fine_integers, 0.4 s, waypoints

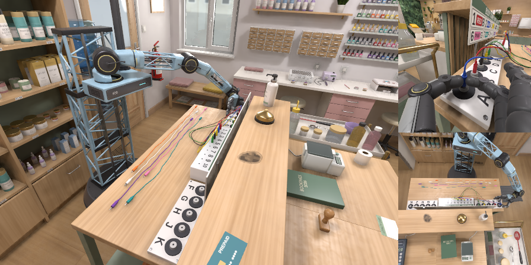R 678 570 49, 67 -73 -13, -74 -67 0, 4, tips 0 -15 158, 30 95 176, 0 12 162, -30 94 176. Camera 1168 -727 682, -46 72 -52, 83 56 4
67762,56999,4889,18565,-8186,16305,357,0,-1481,15835,3034,9511,17627,0,1206,16156,-3034,9443,17638

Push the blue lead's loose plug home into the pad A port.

67619,57079,3774,18631,-8136,16238,0,0,3,14796,3034,9470,17646,0,-1406,14322,-3034,9521,17648
